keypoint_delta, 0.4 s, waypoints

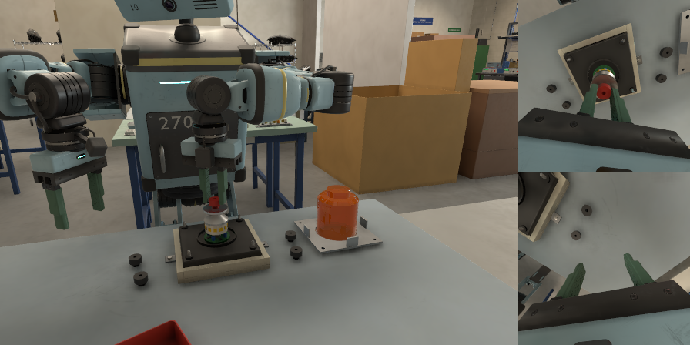R -324 259 568, 0 100 0, -35 0 -94, 70. L -95 272 665, 0 100 0, 96 0 -26, 24. Base. Camera 404, 0 31 95, 100 1 0

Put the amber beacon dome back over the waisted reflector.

R500500500499500500500500500 L499500500512500496489500503 B500500500
